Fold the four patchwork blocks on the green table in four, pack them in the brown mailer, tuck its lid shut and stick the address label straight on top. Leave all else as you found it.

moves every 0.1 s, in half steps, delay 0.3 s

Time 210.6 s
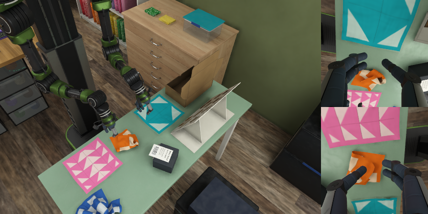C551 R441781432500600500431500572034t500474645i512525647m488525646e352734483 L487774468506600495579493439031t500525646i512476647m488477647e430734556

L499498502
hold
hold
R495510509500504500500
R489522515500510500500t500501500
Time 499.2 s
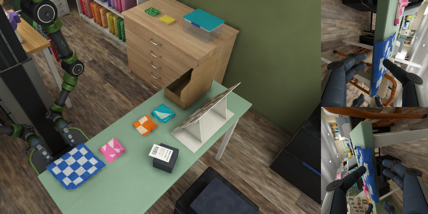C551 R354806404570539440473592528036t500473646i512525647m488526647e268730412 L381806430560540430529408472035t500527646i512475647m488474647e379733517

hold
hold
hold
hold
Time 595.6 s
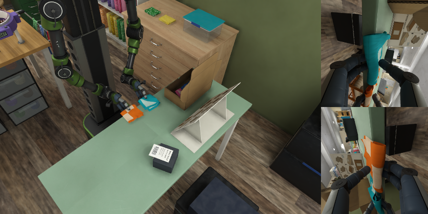C551 R457805494574531441477595522015t500484644i512517646m488516646e366733512 L484804520557531424522405478019t500518644i512481646m488482646e464732612

Rt500510496i500492497m500492497 Lt500496498i500502499m500503499
Rt500512496i500490497m500490497 Lt500491497i500506498m500507498
Rm500492497 Lt500487495i500509497m500509497
Rt500507497i500494498m500494498 Lm500508497
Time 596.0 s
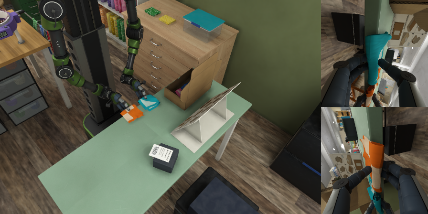C551 R457806494575531441477595522009t500487644i512513646m488513646e367733512 L483805520557531424522405478012t500515646i512485647m488486647e463733611

Rm500494498 Lt500493497i500507498m500506498
Lt500493497
Lm500506498
Rm500494498
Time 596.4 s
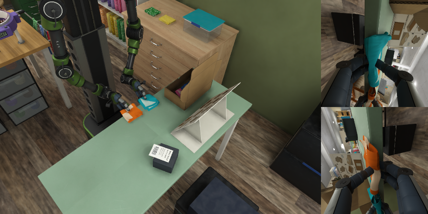C551 R457806494575531441478595522000t500492643i512509645m488509645e367733512 L483805520557531424522405478000t500507643i512492644m488491645e463733611

hold
Li500504498
hold
Ri500494498
Lm500506498
R499496497503500502500 L501496498502500501500
R499486493506500506500m500494498 L504486497506500506500
R501472487512500511500 L510472494512500511500
R504458481516500516500 L515456490516500516500
R509446480519500520500 L519442486520500518500
R514440478519500520500t500507497m500494498 L523434479519500520500i500508498
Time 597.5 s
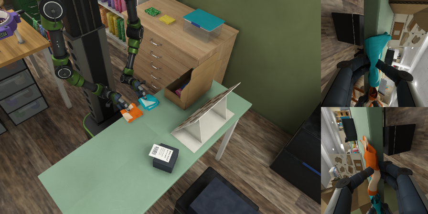C551 R457805494574533442477594523000t500492643i512509645m488508645e365733511 L484805520557533425523406477000t500507643i512493644m488492645e464732612

R519438478519500520500 L522436480521500521500
R520436481520500518500 L518436480519500520500t500498500i500503500m500503499
R516434484520500518500 L514436483520500518500t500501501i500500501m500501500
R510434490520500518500 L509434489518500517500
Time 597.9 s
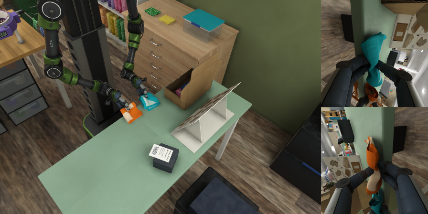C551 R458798491570546445467589532000t500492643i512509645m488507645e352730509 L486798518554545429532411467000t500505642i512492644m488492645e464729624

R506434494518500517500 L505434496516500516500t500499500i500501499
R503434499515500515500 L501434498515500515500i500502499m500502499
R500434500513500514500 L500434500516500513500
R499432502513500514500 L498434499516500513500
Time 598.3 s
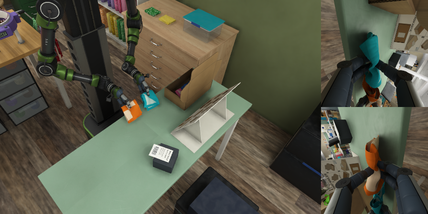C551 R460789488564559450459581542000t500492643i512509645m488507645e344727512 L489788515548559435542419458000t500506643i512492646m488492646e461726633

R498434503513500514500 L497434501514500512500
R497434505511500513500 L494434503512500511500
R496438507510500510500 L492438507510500510500
R492442510509500509500 L491442509510500508500
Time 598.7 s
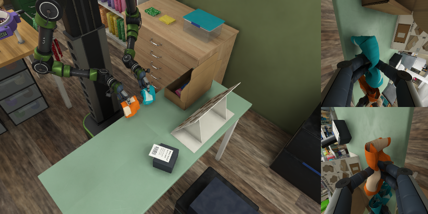C551 R460779488559568455452573548000t500492643i512509645m488507645e338725513 L489778515543568441548427451000t500506643i512492645m488492645e459724638

R490450510508500507500 L490450510508500507500
R490460510506500506500 L491460509506500506500
R491472509 L492472507
R495484504 L495484504
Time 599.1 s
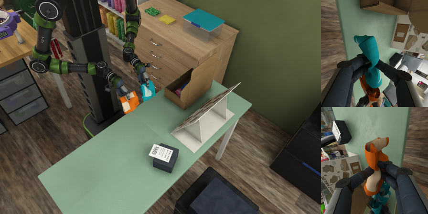C551 R460769489554574460447567552000t500492643i512509645m488507645e336724513 L488768516539574445552433447000t500506643i512492645m488492645e458722641

hold
hold
hold
hold
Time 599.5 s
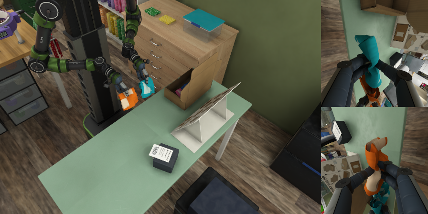C551 R458764490552576462446564554000t500492643i512509645m488507645e334723512 L487763517537576447554436445000t500506643i512492645m488492645e459721642

hold
hold
R500500500 L500500500
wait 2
B500502500
B500510500
B500522500
B500534500
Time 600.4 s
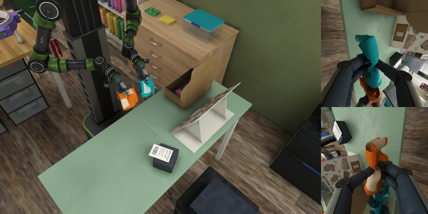C551 R458763490552576462446564554000t500492643i512509645m488507645e335723513 L487763517537576447554436445000t500506643i512492645m488492645e459721642

R510498508499500502500 B500543500
B500552500
B499559500
B499563500
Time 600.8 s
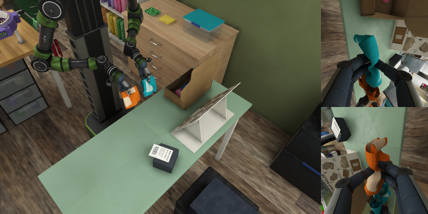C551 R463764495552576462446564554000t500492643i512509645m488507645e340723518 L491763522538576447554436445000t500506643i512492645m488492645e465721648

B500564500
B500564500
B500563500
B499559500
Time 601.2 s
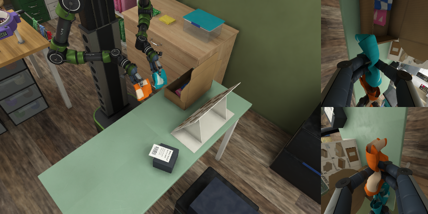C551 R481763512552576462446564554000t500492643i512509645m488507645e357723535 L509763540537576447554436445000t500506643i512492645m488492645e482721665

B500552500
B500544500
B500535500
B499524500
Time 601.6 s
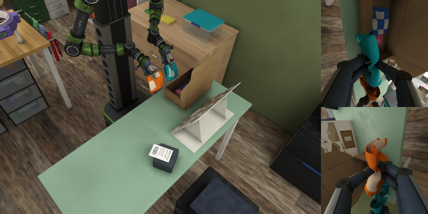C551 R500763531552577462445564554000t500492643i512509645m488507645e376723554 L528763559537576447554436445000t500506643i512492645m488492645e500721683

B500512500
hold
hold
hold
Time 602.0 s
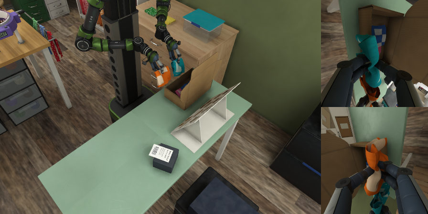C551 R512763542552577462445564554000t500492643i512509645m488507645e387723565 L540763570537576447554436445000t500506643i512492645m488492645e512721694

hold
hold
hold
hold
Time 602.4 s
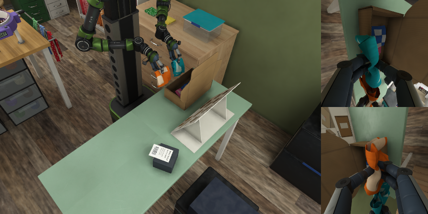C551 R511763542552576462446564554000t500492643i512509645m488507645e388723565 L539763569537576447554436445000t500506643i512492645m488492645e512721694

hold
hold
hold
R495496497 L501488498500496504500
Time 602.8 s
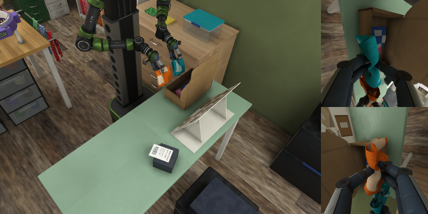C551 R512763543552576462446564554000t500492643i512509645m488507645e388723565 L540763570537576447554436445000t500506643i512492645m488492645e512721695

R489492491502502501500 L505474496502490508500
R481488485503504502500 L509460489501484514500
R475486479503506502500 L509454484504478518500
R471486474503508502500 L511462481503474520500
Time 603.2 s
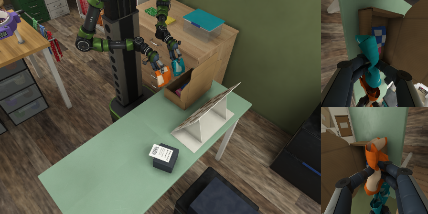C551 R511763542552576462446564554000t500492643i512509645m488507645e388723565 L540763570537576447554436445000t500506643i512492645m488492645e512721695

R472486473503508502500 L509474480503472520500
R470488472504508505500 L512484479503470520500
R471490474504508505500 L512492479503468520500
R469492474504508505500 L513494480503468520500
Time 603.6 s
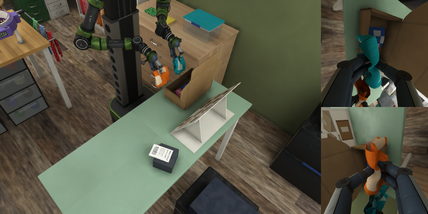C551 R508761540550578462446562557000t500492643i512509645m488507645e385722568 L541757568536580452565442451000t500506643i512492645m488492645e511724689

R469494474503508502500 L513496480502468517500
R469494474503508502500 L514494478502470517500
R469496474503508502500 L513494477502470517500
R471496474504508505500 L513496477501468519500
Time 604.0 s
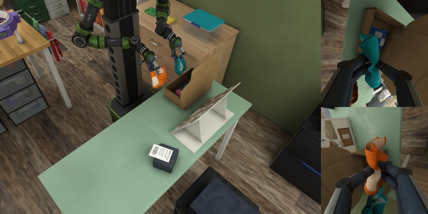C551 R503760535547580462448560561000t500492643i512509645m488507645e382720572 L543755565534584459578450463000t500506643i512492645m488492645e511728680

R471496477 L513496477503468520500
R477498480503506504500 L514498476504468518500
R481498485 L515496474504470518500
R489500491502504501500 L513498473501470519500
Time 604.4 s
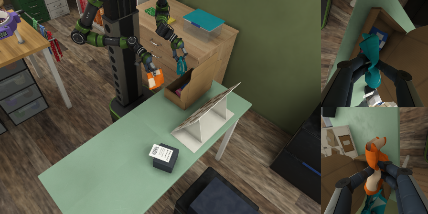C551 R498759531544581461450558564000t500492643i512509645m488507645e380718578 L545754561532588465588459476000t500506643i512492645m488492645e510732669

L514498471500470521500
R498498499 L510498466501472523500
L510498462501474523500
L506500456500474525500
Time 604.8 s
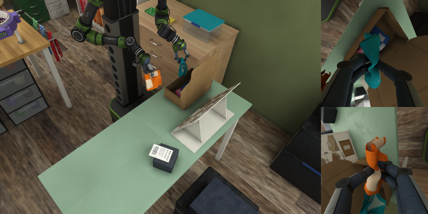C551 R495759528542582461450556566000t500492643i512509645m488507645e380718583 L547754557528592471594468491000t500506643i512492645m488492645e510734657

L503500449500474525500
L501502445499474527500
L498502442497476526500
L498502442497476526500
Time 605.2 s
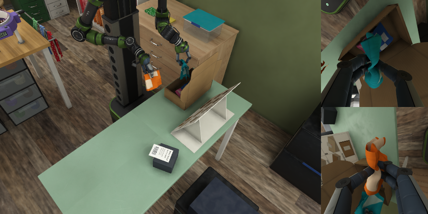C551 R495759528541582461451556567000t500492643i512509645m488507645e380718583 L549754552520595475598481506000t500506643i512492645m488492645e511734645

L498502442497476526500
L497504443499476527500
L500504447499476527500
L500506454499474527500
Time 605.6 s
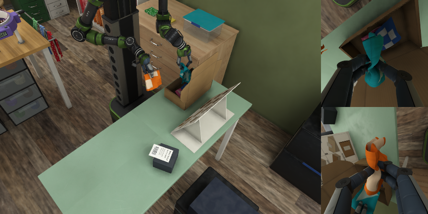C551 R495759527541582461451556567000t500492643i512509645m488507645e380718583 L549755542510597476598495520000t500506643i512492645m488492645e513733632

L500506459497474526500
L502512467498474524500
L503520474498474524500
L505534480499474522500
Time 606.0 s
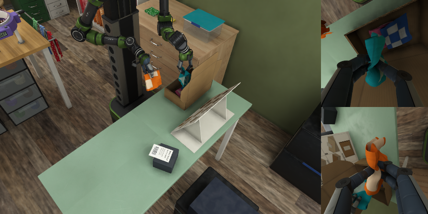C551 R495759527541582461451556567000t500492643i512509645m488507645e380718583 L548756533499597476594509533000t500506643i512492645m488492645e516730620

L505546482499472522500
L504554484500474521500
L504556489500476521500
L504550493500480516500
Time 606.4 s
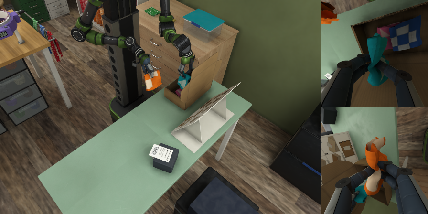C551 R495759527541582461451556567000t500492643i512509645m488507645e380718583 L548759528489596474586522546000t500506643i512492645m488492645e519728614

L502540497499484513500
L500526500
L499512502500494504500
hold
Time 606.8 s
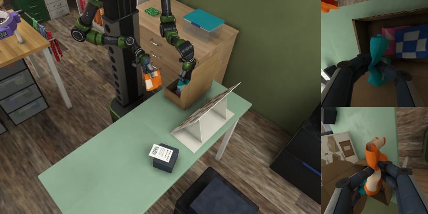C551 R495759527541582462451556567000t500492643i512509645m488507645e380718583 L549768526482595473576531557000t500506643i512492645m488492645e521727612

hold
hold
hold
hold
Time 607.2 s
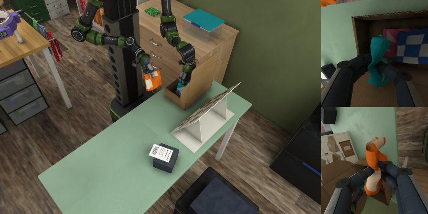C551 R495759527541582461451556567000t500492643i512509645m488507645e380717583 L549771525480594472572533560000t500506643i512492645m488492645e522727612

R500500504
hold
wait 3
L501506503501498503500
L500516504502496505500
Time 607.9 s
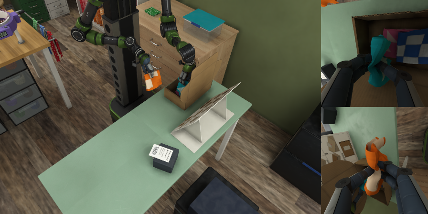C551 R495759528541582462451556567000t500492643i512509645m488507645e380717583 L549771525480594472572533561000t500506643i512492645m488492645e522727612

L503526504502492508500
L503534506503490511500
L506536506503488511500
L507538508503488511500
L511534513502492508500
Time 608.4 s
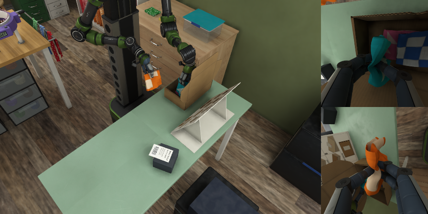C551 R495759528541582462451556567000t500492643i512509645m488507645e380717583 L549774525478594472570535563000t500506643i512492645m488492645e522727611

L514532519501496507500
L519530524
L521528528498500503500
L524524527496500503500
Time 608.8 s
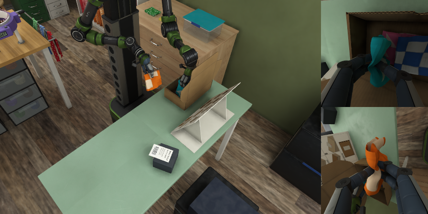C551 R495759528541582462451556567000t500492643i512509645m488507645e380717583 L550779526475593472564538567000t500506643i512492645m488492645e523726611

L523522529
L526520528496500503500
L525520530496500503500
L527520529
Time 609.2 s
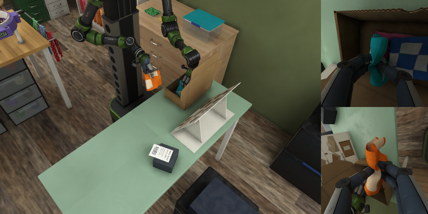C551 R495759528541582462451556567000t500492643i512509645m488507645e380717583 L554784530473592472563540567000t500506643i512492645m488492645e524727614

L526520531496500503500
L525520530
L525520530
L522520526497500501500
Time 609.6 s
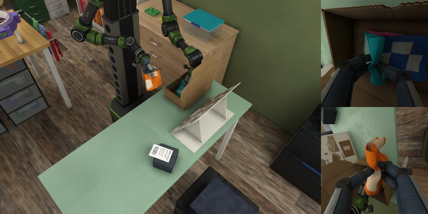C551 R495759528541582462451556567000t500492643i512509645m488507645e380717583 L558787535471591470562542566000t500506643i512492645m488492645e525728617

L520518525
L516516520
L514512517
L509508512
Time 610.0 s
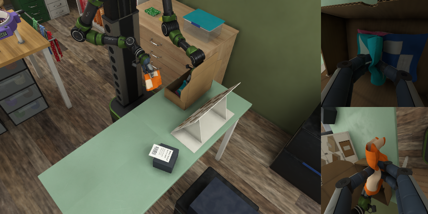C551 R495759528541582461451556567000t500492643i512509645m488507645e380717583 L562791539470590469562543565000t500506643i512492645m488492645e525729620

hold
hold
hold
L499498502
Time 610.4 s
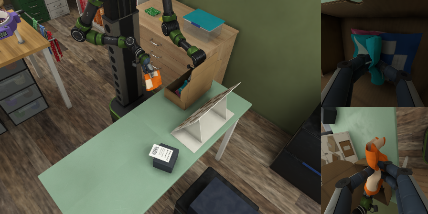C551 R495759528541582461451556567000t500492643i512509645m488507645e380717583 L564793541470590468562543565000t500506643i512492645m488492645e526729621

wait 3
Lt500499500i500501500
Lt500500501m500501500
L500498504504500497500t500502500i500499500m500500501
L502498505505500496500t500506501i500496501m500496501
L503498506507500495500t500509501i500493501m500493501
L503498506508500493500i500495501m500494500
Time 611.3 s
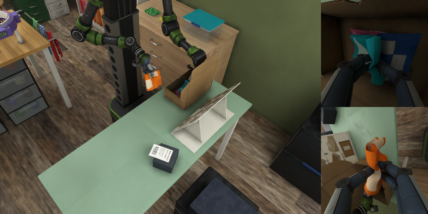C551 R495759528541582462451556567000t500492643i512509645m488507645e380718583 L564793541470590468562543565000t500506644i512492645m488492645e526729621

L505498507510500490500t500508501i500493501m500493500
L509498509511500488500
L515496518512500486500t500504500i500495500m500495500
L522496526515500485500
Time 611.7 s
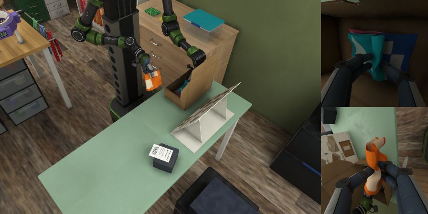C551 R495759528541582461451556567000t500492643i512509645m488507645e380717583 L565793542473592472563540567010t500514645i512487646m488487646e526729621

L525496530515500485500
L524492527514500487500i500500499m500500501
L518470521511500488500i500501500m500501500
L512442516508502490500i500499500m500499500
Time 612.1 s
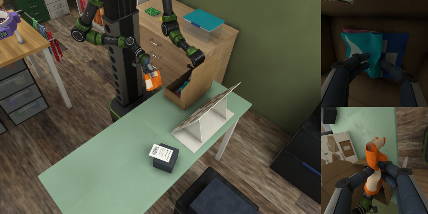C551 R495759528541582461451556567000t500492643i512509645m488507645e380717583 L567793544479595478566531569021t500519645i512482647m488481646e525729620

L505422512499508493500t500497499i500502500m500503499
L497412510490516494500t500497500m500503500
L492410510481520496500t500497499m500503499
L489412512480522498500t500494498i500506498m500506498
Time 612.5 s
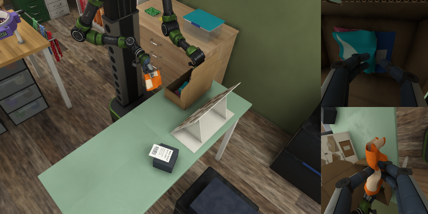C551 R495759528541582461451556567000t500492643i512509645m488507645e380717583 L570789548485598484567521571021t500520645i512481646m488481647e525729620

L490436510485518498500t500499500i500501500m500501500
Lt500496499i500503499m500503499
L496486503t500504501i500497501m500497501
R499498502 Lt500499500i500501500m500501500
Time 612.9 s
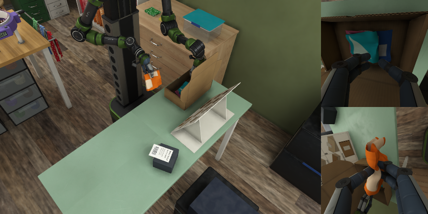C551 R495759528541582462451556567000t500492643i512509645m488507645e380717583 L570775549486597479574524563015t500516644i512484646m488485646e523731625

Lt500503501i500498501m500498501
Lt500501501i500499501m500499501
R499496502 L499496502t500502501
R499484502e501486503 L499486502e500486500
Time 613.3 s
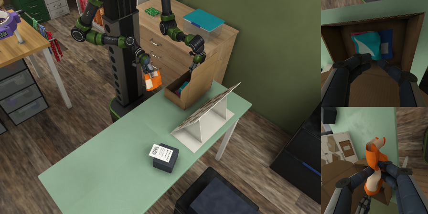C551 R495759528541582461451556567000t500492643i512509645m488507645e380718583 L569771550486596476577526558014t500516644i512485646m488485646e522731626

R499468502e501470503 L499468502e500470500
R499450502e499454502 L499450502e500454500
R498436503e500446500 L499436502e501446498
R498432503e500444500 L499432502e501444498
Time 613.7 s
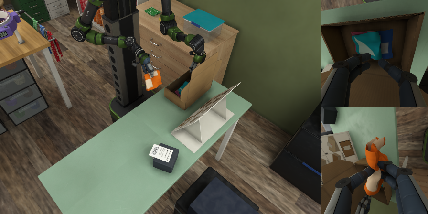C551 R495758528541582462451556567000t500492643i512509645m488507645e380717583 L569770550486596476577526558016t500517645i512484647m488484647e522731626

R498436503e500444500 L499436502e501444498
R499442502e500444500 L499440502e500444500
R499446502e502444501 L499444502e499444502
R499444502e502444501 L499444502e499444502
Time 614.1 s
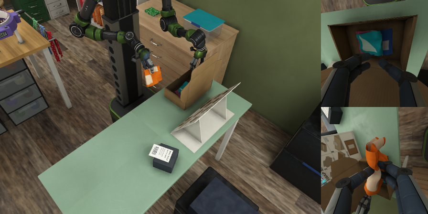C551 R495748528541582462451556567000t500492643i512509645m488507645e380710583 L569760549486596476577526558016t500517645i512484647m488484647e522723626

R499444502e502444501 L499444502e499444502
R499442502e500444500 L498444503e499444502
R499444502e500444500 L498444503e499444502
R499450502e500444500 L498450503e499444502
